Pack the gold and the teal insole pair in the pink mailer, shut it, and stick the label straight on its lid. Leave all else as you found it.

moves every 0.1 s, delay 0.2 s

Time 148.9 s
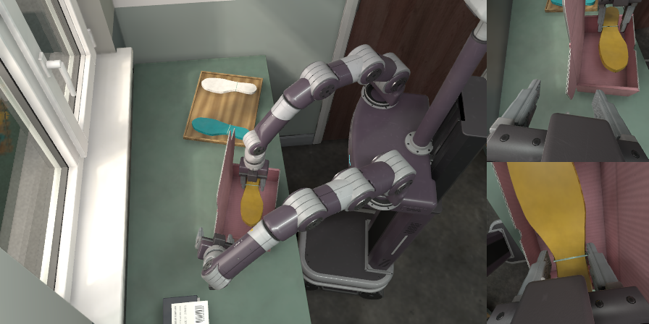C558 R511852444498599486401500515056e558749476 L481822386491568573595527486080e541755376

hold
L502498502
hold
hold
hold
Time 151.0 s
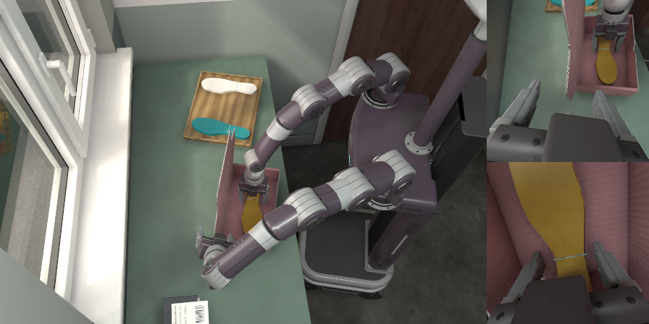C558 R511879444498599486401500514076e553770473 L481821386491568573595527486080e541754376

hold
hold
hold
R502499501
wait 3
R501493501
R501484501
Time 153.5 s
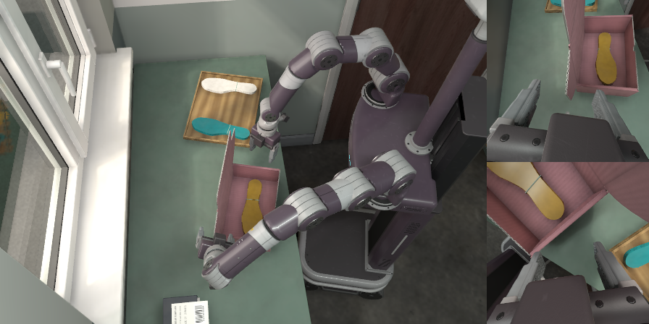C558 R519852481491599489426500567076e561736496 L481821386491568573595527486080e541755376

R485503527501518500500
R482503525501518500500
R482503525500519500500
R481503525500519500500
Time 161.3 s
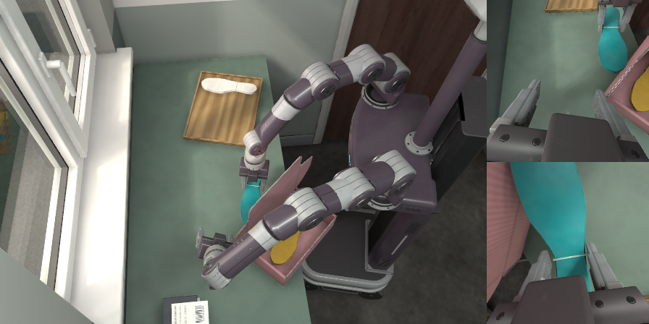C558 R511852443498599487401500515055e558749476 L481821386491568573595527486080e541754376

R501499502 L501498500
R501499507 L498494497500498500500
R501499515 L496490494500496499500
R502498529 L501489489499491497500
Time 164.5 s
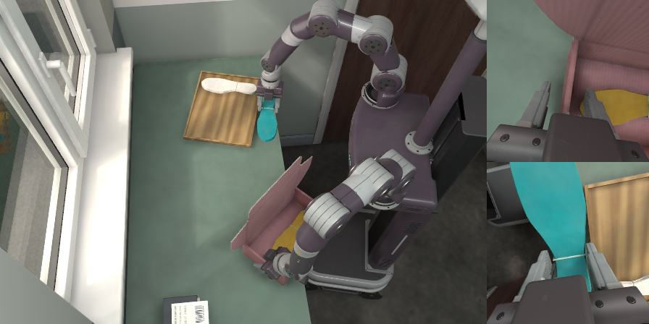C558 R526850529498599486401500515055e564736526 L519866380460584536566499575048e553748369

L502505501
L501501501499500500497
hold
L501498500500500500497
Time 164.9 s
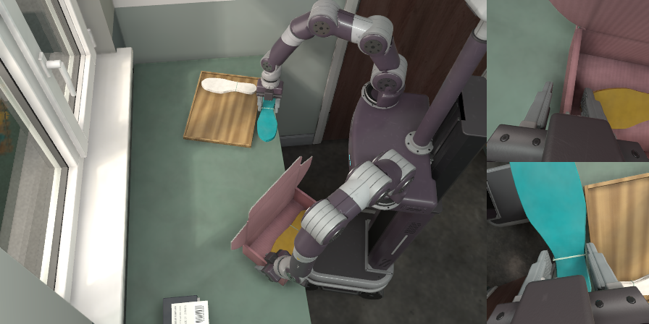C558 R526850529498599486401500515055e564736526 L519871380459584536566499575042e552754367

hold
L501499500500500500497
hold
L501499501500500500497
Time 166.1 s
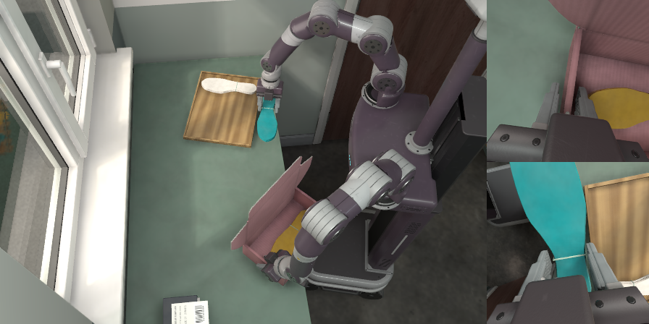C558 R526850529498599486401500515055e564736526 L519870380459584536566500575024e552754367

L501499500
L501499501499500500497
hold
L501499500500500500497
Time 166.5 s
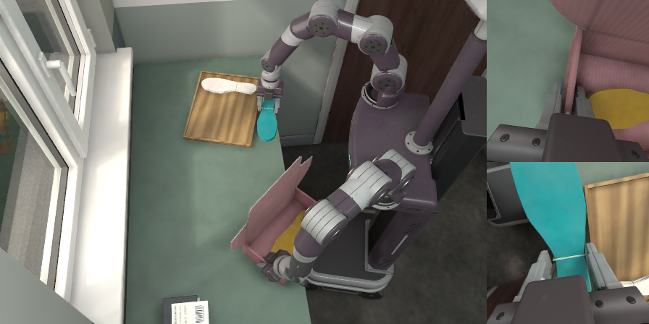C558 R526850529498599486401500515055e564736526 L519870380459584536566500575018e552754367

L501499500
L501499500500500500497
hold
hold
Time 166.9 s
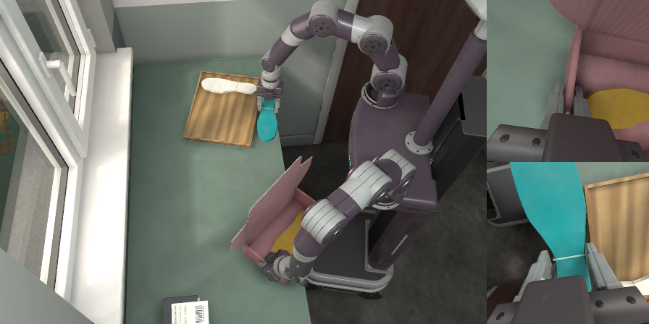C558 R526850529498599486401500515055e564736526 L519870380459584536566500575014e552754367

hold
L500499502500499500500
L499499502500498500500
L497499503500496500500
L495499505500495500500
L493499507500493500500
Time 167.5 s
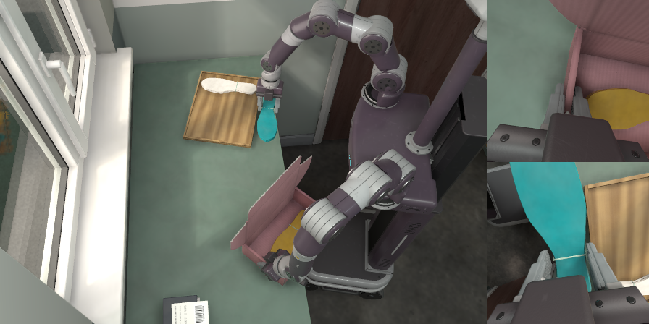C558 R526850529498599486401500515055e564736526 L518870381459584535565500576014e552754368

L491499508500492500500
L491499509500491500500
L490499510500490500500
L490499511500489501500
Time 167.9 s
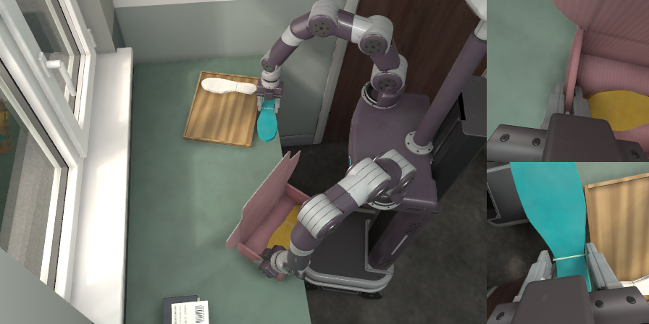C558 R526850529498599486401500515055e564736526 L514870384455584530556500583014e549754373

L490499512500489501500
L490499513500489500500
L490499513500489500500
L491499513500490500500
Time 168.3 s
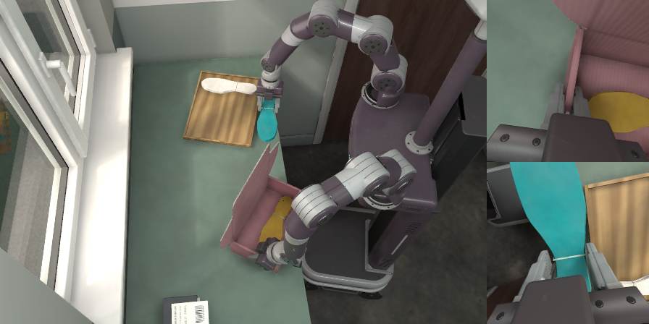C558 R526850529498599486401500515055e564736526 L509870388450584522541500591014e545753381

L491499513500490500500
L492499512500491500500
L493499511500492500500
L495499510500493500500
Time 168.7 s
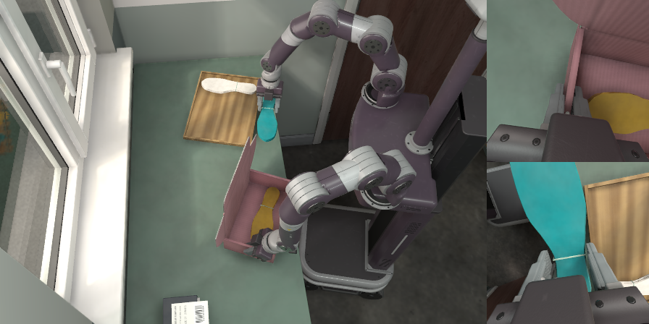C558 R526851529498599486401500515055e564736526 L505870394448584514526500597014e542753389

L496499508500494500500
L497498506500496501500
L498498504500497501500
L500499502
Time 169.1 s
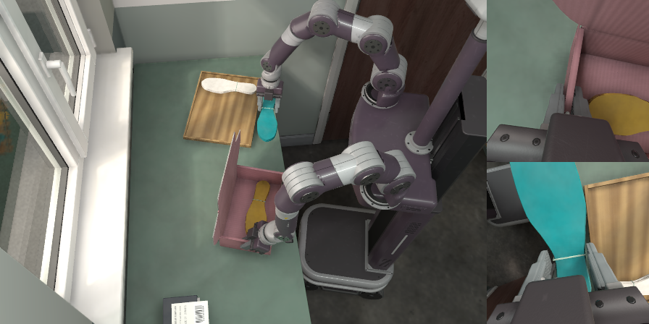C558 R526851529498599486401500515055e564736526 L503870398447584509517500599014e541753394

hold
hold
hold
L501499500500500500536
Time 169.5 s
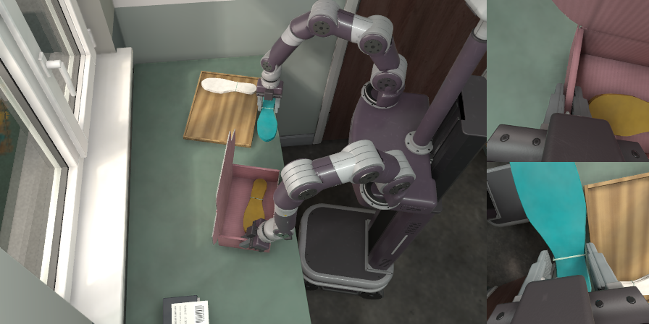C558 R526850529498599486401500515055e564736526 L502870399446584508514500599014e540753396

hold
hold
hold
hold
hold
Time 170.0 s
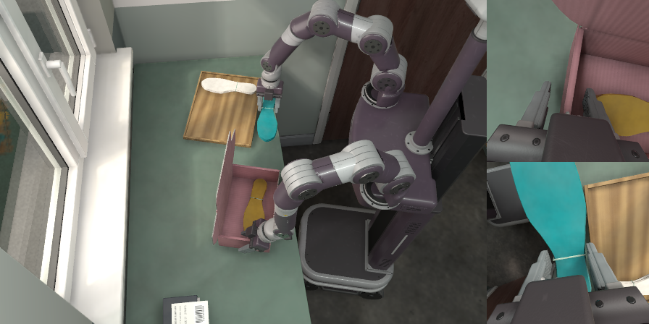C558 R526851529498599486401500515055e564736526 L502870399446584508514500599050e541753396

L501495500
L501489500
R500499497 L501479500500501500500
R499499491 L500468501500502500500
R498499482 L499464499500505501530
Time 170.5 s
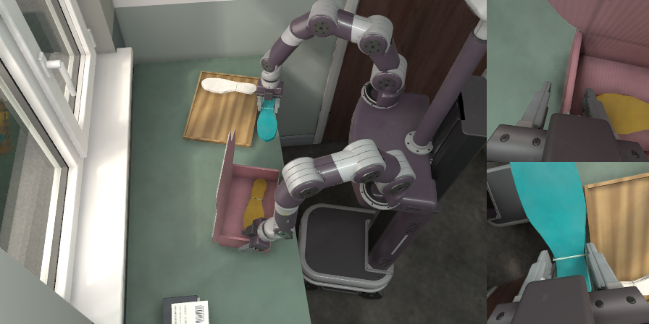C558 R526851528498599486401500515055e564736526 L502866399446584508515500599050e542749396

R497499472 L498468497500509503500
R495499466 L496473494500513504500
R494499464 L494477492500516504500
R494499464 L494479491500518504500
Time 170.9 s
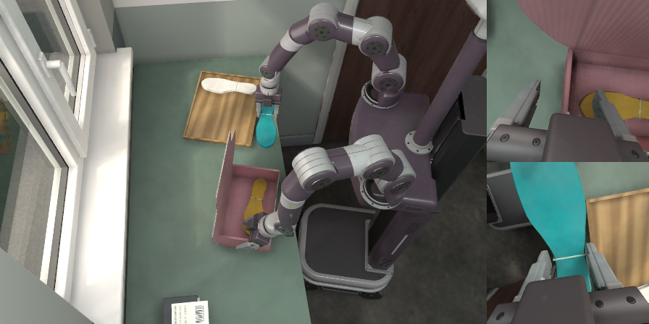C558 R524851517498599487401500515055e563736519 L501852397445582515527501596080e548737394

R494499464 L494479491501519505500
R495500464 L495479492501519505500
R495500464 L495479492500518505500
R495499464 L496479492500518504500
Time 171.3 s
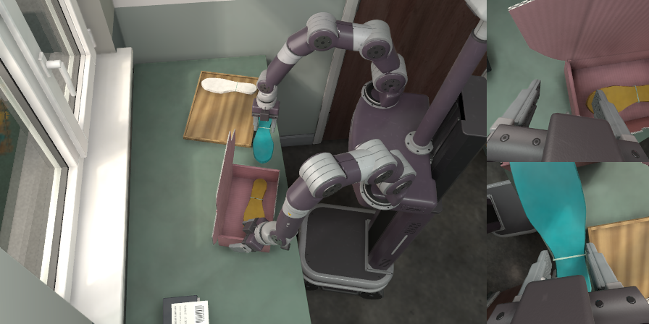C558 R521851503498599487401500515055e561736511 L498844394445579528549503587080e550734388

R495499464 L496479492500519504500
R494499464 L496479492500519505500
R494500465 L496479492501518505500
R494500465 L495480493501519505500
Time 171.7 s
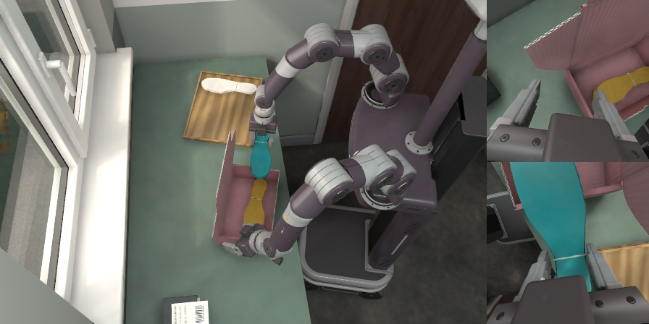C558 R519851487498599487401500515055e560737502 L496835390450575543571507570080e553731382

R494499465 L494482494500519505500
R494499464 L493484496500518504500
R494499465 L492485497500518504500
R495499465500501500500 L491487498500518505500
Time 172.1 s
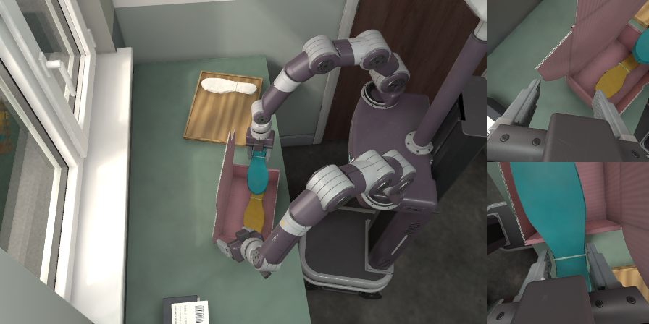C558 R516851471498599487401500515055e559740492 L493827386459572556587512548080e553732379

R495499464 L490490499500518505500
R495500464 L490493500500518505500
R494500466 L489494501501518505500
R495499471499500501500 L488495503501518505500
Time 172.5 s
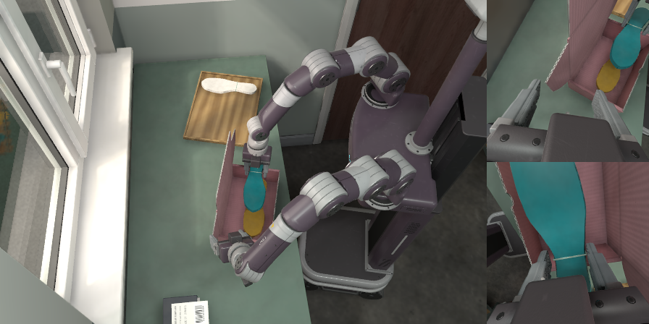C558 R513852455499599487401501516055e559744483 L489823385472570565596518522080e550737377

R497499479 L488496504500518505500
R499499488 L489497504500516504500
L490498503500513504500
L493498503501509503500
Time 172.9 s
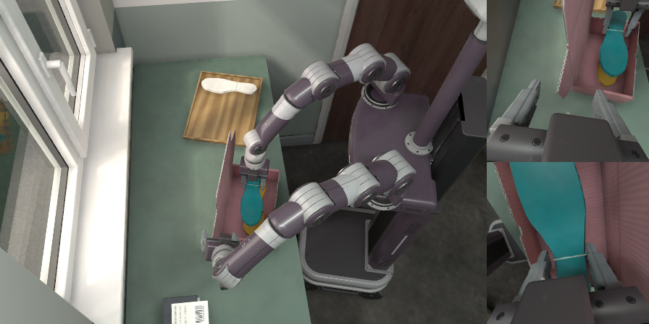C558 R511852443498599487401500516055e558749475 L483821386488568572597525493080e543751376

L498499502
hold
hold
hold
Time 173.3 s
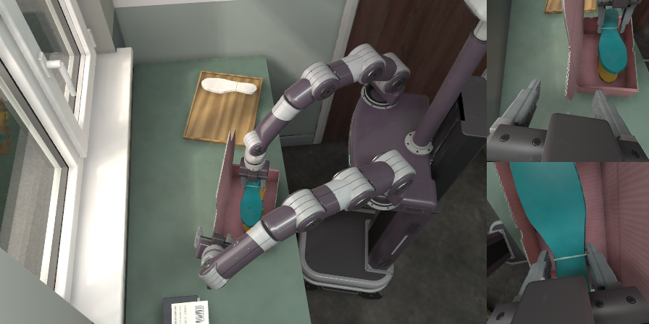C558 R511852443498599486401500516055e558749475 L480821386492568573595527485080e541756376

R501505501
R501513501
R501526501
R501536501
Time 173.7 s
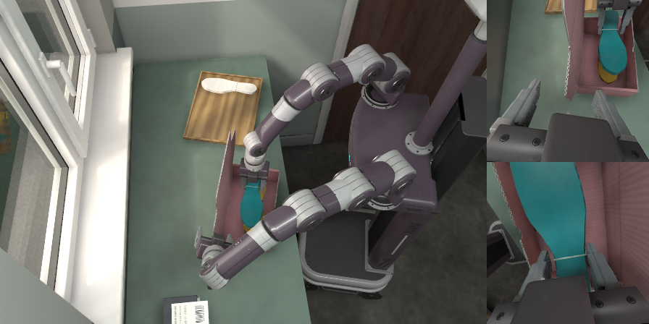C558 R511855443498599487401500516055e558751475 L480821386492568573595528485080e541756376

R501537501
R501533501
R501523501
R501514501
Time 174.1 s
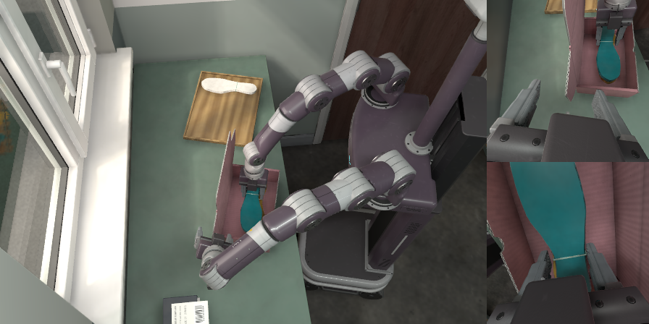C558 R511869443498599487401501516055e555761474 L480821386492568573595528485080e541756376

R501506500
R501502500500499500520
hold
hold
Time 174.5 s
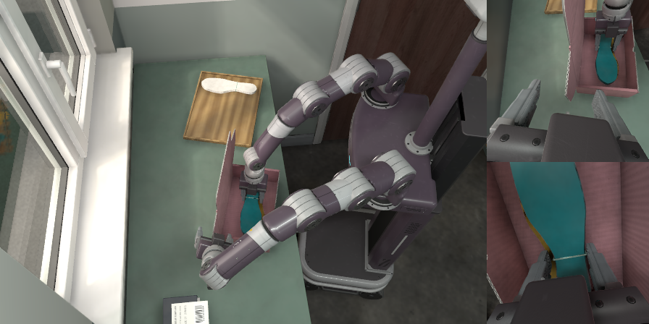C558 R511875443498599487401500515056e554767473 L480821386492568573595528485080e541756376

hold
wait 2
R502493501
R501484501
R501471501
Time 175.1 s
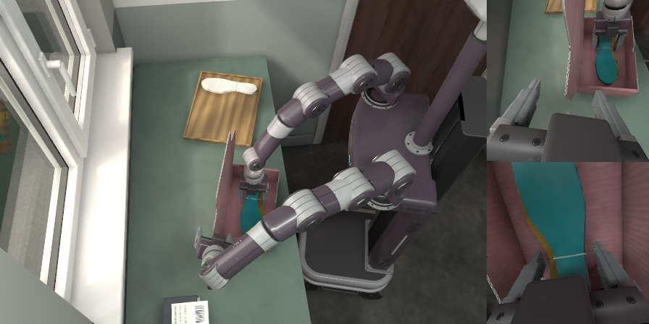C558 R511874443498599487401500515075e554766473 L480821386492568573595528485080e541756376

R501459502500500500505
R501451508500500501500
R501449516501500502500
R501454527503501504500
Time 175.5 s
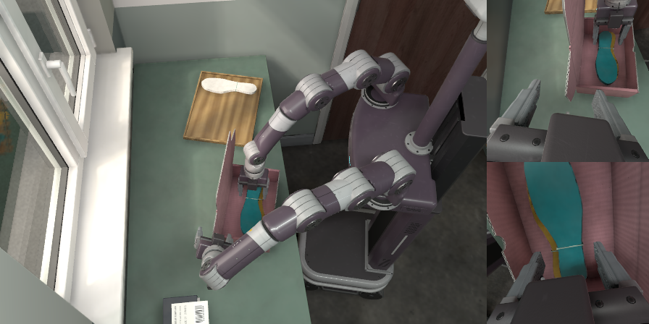C558 R511863443498599486401500515080e556757474 L480821386492568573595527485080e541756376

R501460538504501506500
R501463543504500507500
R501464545505500507500
R501465546505500507500
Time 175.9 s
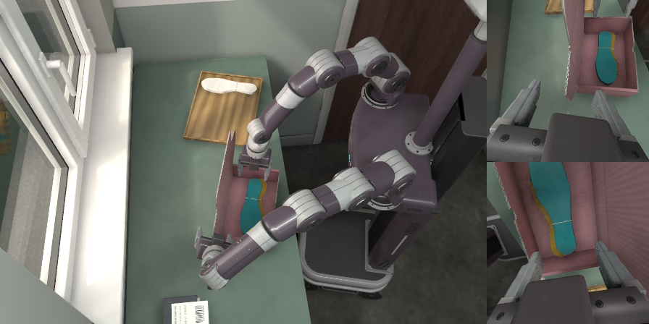C558 R510842456490599490402491516080e564735484 L480821386492567573595527485080e541757376

R500465546505501507500
R496465545506501508500
R490468543506501508500
R477478533
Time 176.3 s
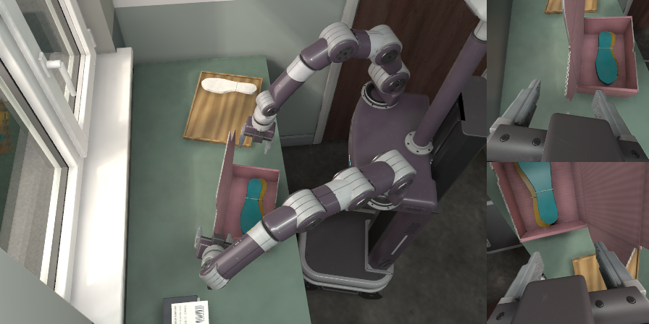C558 R510828473480598495403481515080e570725492 L480821386492567573595527485080e541757376

R467488522
R470496512501500500500
R480498506
R493499502
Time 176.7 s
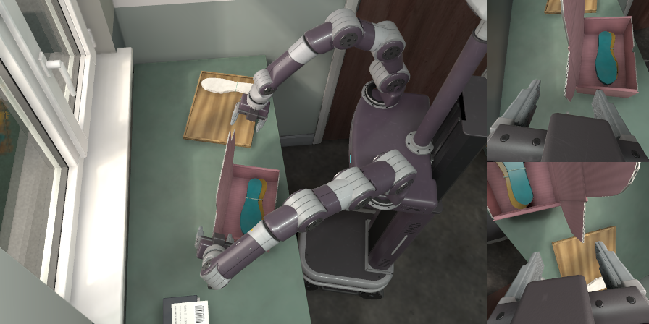C558 R499818488473596500405473515080e569723498 L480821386492568573595528485080e540757376

R500498501
R502499501500500501500
hold
hold
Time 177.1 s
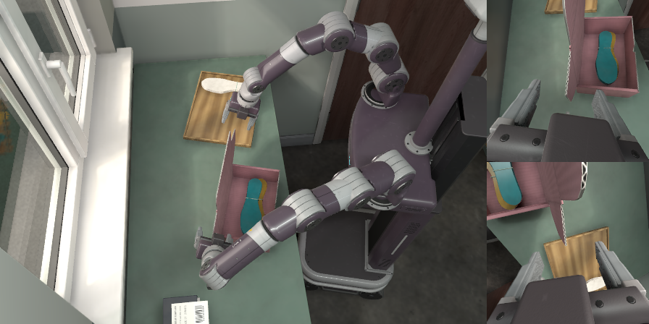C558 R496818488473596501405473515080e568724498 L480821386492568573595528485080e541756376

hold
hold
R502503501 L502502502
R502508499 L502508503
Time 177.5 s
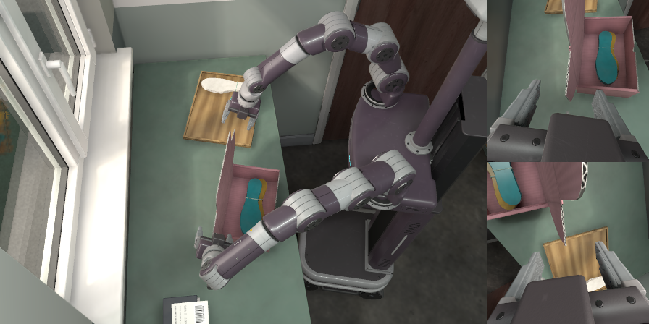C558 R496818488473596501405473515080e568724498 L480821386492568573595527485080e541757376

R501517497 L502517505
R501525496 L502525506
R501528495 L502528506
R501527495 L502527506
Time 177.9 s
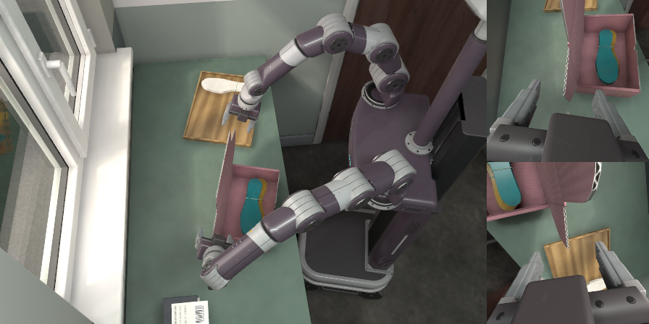C558 R496823487473596501405473515080e566726498 L481825387492568573595528485080e540759376

R501520497 L502519505
R503512498500500500460 L504512504499499500460
R511505498500500500460 L512505501499499500460
R519502498499500501460 L519501499500500500460
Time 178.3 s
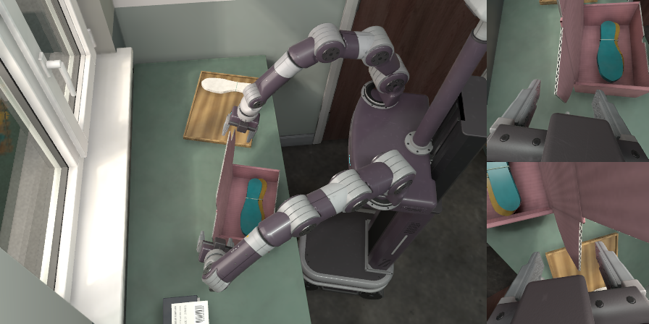C558 R495835485473596501405473515079e562733495 L481838389492568573595527485080e539765376

R515500499499500501467 L515499499500500501460
R507499500500500500500
R501499500500500500497
hold
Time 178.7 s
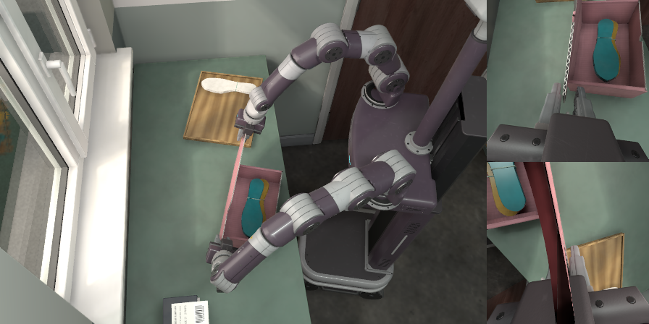C558 R501836484472596500405473515008e564731495 L486839389491568573595528486007e540760375

L501499501500501499497
R500498501
L502499501500500500500
L501499502500500501506
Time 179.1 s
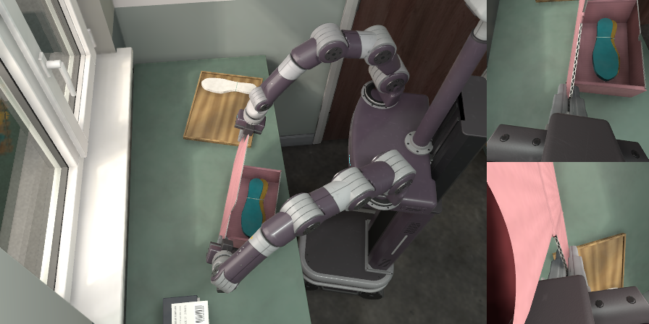C558 R501836484473596500405474515007e564731495 L486839389492568573595527485006e540761375

hold
L501499501
R501499501 L502499501500499500500
R503499500499505501500 L504500501501495500500
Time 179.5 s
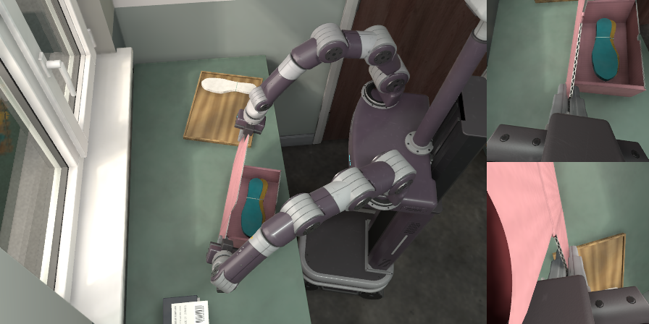C558 R501836484473596500405473515007e564731495 L486839389492568573595528485006e540761375

R506500500498510502500 L506501501502490499500
R508500499497514502500 L509501501504486499500
R510501498496517502500 L510501501505483500500
R509501497495518502500 L510501502505482500500
